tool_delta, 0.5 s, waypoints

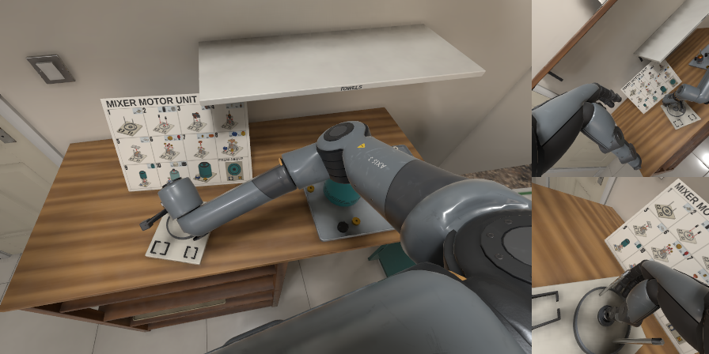R -256 632 345, 0 100 -2, -56 1 83, 30, tips 17 24 124, 26 70 124, 6 70 125, -13 40 67. L -423 101 136, -1 100 0, -1 0 -100, 96, tips 17 13 122, 29 -106 123, 6 -107 125, -18 -107 121. Base. Head -20 54. Camera 1588, 0 80 59, 100 0 0

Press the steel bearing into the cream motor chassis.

R497498500500499501501t500499500i500500500m500500500r500500499 L500499500500500500500 B500500500
